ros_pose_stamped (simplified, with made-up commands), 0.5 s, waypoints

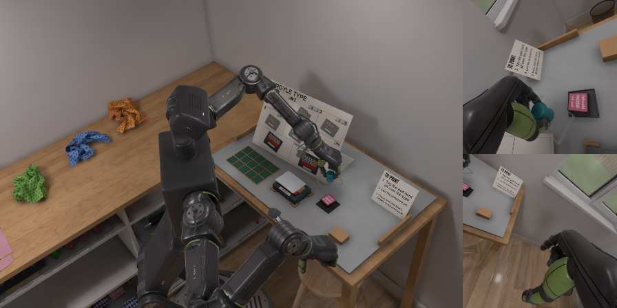R 339 -404 317, 0 0 -100, 97 25 0, 56, tips 15 -2 124, 15 95 126, 7 43 74, -10 40 66, -22 39 60. L 536 101 108, 2 0 -100, -85 53 -2, 10, tips 15 -29 124, 15 -64 125, 6 -45 63, -10 -42 56, -22 -42 51. Base. Camera 107 -1128 1438, 4 74 -67, 98 -15 -11
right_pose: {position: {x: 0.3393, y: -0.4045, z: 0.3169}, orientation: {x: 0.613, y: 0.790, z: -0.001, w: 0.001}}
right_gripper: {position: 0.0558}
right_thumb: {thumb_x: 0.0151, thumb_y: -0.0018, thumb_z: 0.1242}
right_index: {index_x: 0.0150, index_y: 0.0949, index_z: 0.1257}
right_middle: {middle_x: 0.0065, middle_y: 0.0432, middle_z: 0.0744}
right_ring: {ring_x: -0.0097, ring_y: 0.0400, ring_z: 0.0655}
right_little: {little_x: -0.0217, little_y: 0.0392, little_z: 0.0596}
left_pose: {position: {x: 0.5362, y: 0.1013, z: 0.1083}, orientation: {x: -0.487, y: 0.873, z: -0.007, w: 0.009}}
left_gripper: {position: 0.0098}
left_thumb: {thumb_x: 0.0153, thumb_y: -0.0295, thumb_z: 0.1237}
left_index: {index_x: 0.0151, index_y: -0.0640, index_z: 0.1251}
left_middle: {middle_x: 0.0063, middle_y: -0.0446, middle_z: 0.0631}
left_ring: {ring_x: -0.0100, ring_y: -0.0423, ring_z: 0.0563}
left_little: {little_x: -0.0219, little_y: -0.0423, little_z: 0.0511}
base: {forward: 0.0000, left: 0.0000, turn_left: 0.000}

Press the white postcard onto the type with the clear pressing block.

right_pose: {position: {x: 0.3391, y: -0.4051, z: 0.3164}, orientation: {x: 0.613, y: 0.790, z: -0.002, w: 0.001}}
right_gripper: {position: 0.0556}
right_thumb: {thumb_x: 0.0152, thumb_y: -0.0018, thumb_z: 0.1243}
right_middle: {middle_x: 0.0066, middle_y: 0.0432, middle_z: 0.0745}
right_little: {little_x: -0.0210, little_y: 0.0385, little_z: 0.0593}
left_pose: {position: {x: 0.4463, y: 0.1383, z: 0.1196}, orientation: {x: -0.196, y: 0.981, z: -0.019, w: 0.001}}
left_gripper: {position: 0.0000}
left_thumb: {thumb_x: 0.0193, thumb_y: -0.0665, thumb_z: 0.1067}
left_index: {index_x: 0.0233, index_y: -0.0247, index_z: 0.1042}
left_middle: {middle_x: 0.0063, middle_y: -0.0447, middle_z: 0.0631}
left_ring: {ring_x: -0.0108, ring_y: -0.0429, ring_z: 0.0556}
left_little: {little_x: -0.0213, little_y: -0.0415, little_z: 0.0516}
base: {forward: 0.0000, left: -0.0003, turn_left: 0.000}
